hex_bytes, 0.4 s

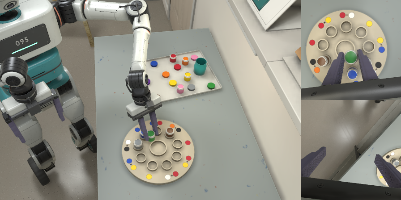R -351 809 540, 0 100 0, 79 0 62, 128. L 9 1001 635, 19 94 -28, -83 0 -55, 35. Camera 1123, 0 78 63, 100 -1 0

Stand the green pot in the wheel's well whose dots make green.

800800800800800800000895ACF96C7E57F6853C68
